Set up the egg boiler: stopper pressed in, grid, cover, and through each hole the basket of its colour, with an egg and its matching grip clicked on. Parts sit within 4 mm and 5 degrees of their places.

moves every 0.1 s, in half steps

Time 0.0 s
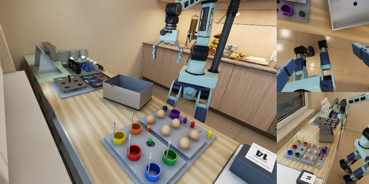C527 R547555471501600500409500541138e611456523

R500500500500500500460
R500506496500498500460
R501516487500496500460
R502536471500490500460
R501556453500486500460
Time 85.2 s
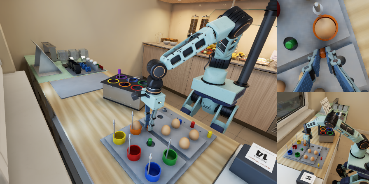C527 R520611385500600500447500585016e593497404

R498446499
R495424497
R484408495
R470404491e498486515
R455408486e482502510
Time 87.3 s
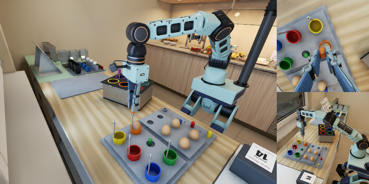C527 R499581377500600500447500585016e580501409

R500504500
hold
hold
R500506500
R500514500
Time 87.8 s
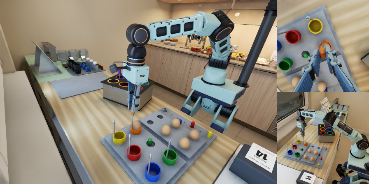C527 R500582377500600500447500585016e580501409

R502522501
R505526503501500498500
R507530504
R507538504
R507538504503500495500
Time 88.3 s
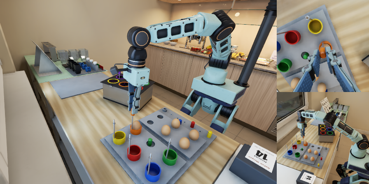C527 R500584377499600500447500585016e581501409

R507536504
hold
hold
R503524502
R502516501501500498500
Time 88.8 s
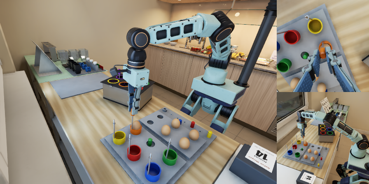C527 R500584377500600500447500585016e580501409

R500510500
R498504499
R498500499
R498494499
R500486500
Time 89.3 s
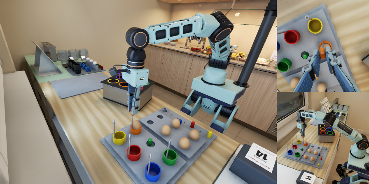C527 R500584377501600501447500585016e580502409

R500478500
R500476500
R500478500
R500486500
hold
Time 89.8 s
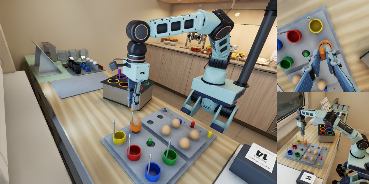C527 R500579377500600500447500585016e580500410

hold
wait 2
R500496504
R497492512e503498499
R494484525500496500500
R492478535500494500500
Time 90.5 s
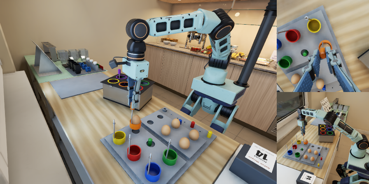C527 R499577379500600500446500584016e581499411

R489466547500494500500
R486460560503492499500
R483454568503490499500
R483450576501490498500
R481448578500490500500
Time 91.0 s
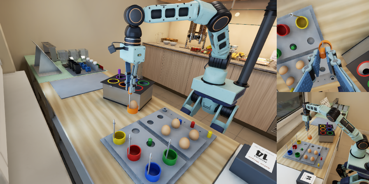C527 R495566396500600500439500579016e579491419

R480448580500488500500
R481448578503488499500
R481448578503490499500e490488531
R483450579503490499500e487490532
R483448579501488498500e485490538
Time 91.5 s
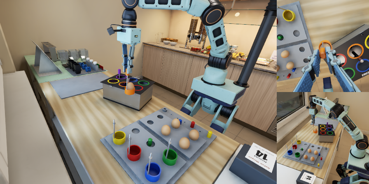C527 R490552418501600501431500572016e576486429

R480448580501488498500e484492540
R481450578500490500500e480494539
R483454576502490501500
R483464572503490499500
R484482563501490498500
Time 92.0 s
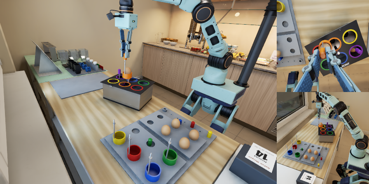C527 R485539439501600502424499565016e571485440

R487502554500492500500
R491522541502494501500
R492540531502496501500
R495548518
R499544509
